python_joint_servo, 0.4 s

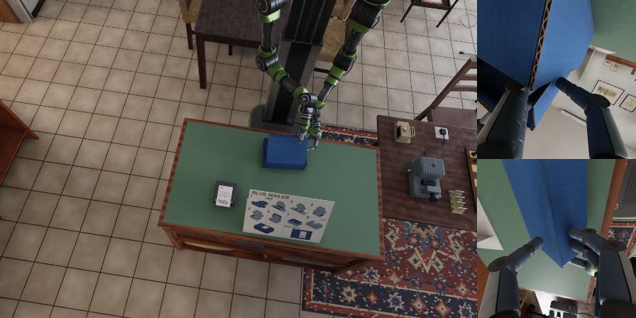R joints -44 1 99 -38 -62 -130, 477 51 176, 22 1 -97, -97 -1 -22, 39, tips 0 -28 145, 12 26 146, -12 28 146. L joints -26 -14 69 -111 -45 45, 491 108 94, 91 -40 -9, 38 90 -21, 0, tips 0 7 143, 12 -7 147, -12 -10 148. Torso joints 789. Base. Camera 1424 -253 1797, -43 -1 -90, -13 99 5
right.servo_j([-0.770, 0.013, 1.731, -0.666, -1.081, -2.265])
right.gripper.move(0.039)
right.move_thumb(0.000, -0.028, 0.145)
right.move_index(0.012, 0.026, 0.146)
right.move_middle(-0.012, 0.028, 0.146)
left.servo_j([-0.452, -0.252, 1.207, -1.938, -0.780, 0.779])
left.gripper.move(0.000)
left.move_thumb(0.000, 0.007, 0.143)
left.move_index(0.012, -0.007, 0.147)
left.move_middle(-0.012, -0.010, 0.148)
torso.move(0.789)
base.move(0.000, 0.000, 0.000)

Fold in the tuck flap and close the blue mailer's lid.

right.servo_j([-0.722, 0.071, 1.683, -0.560, -1.131, -2.345])
right.gripper.move(0.022)
right.move_index(0.012, 0.022, 0.146)
right.move_middle(-0.012, 0.019, 0.145)
left.servo_j([-0.451, -0.237, 1.164, -2.022, -0.822, 0.868])
left.move_thumb(0.000, 0.000, 0.141)
left.move_index(0.012, 0.001, 0.143)
left.move_middle(-0.012, 0.002, 0.142)
base.move(0.000, 0.000, -0.001)
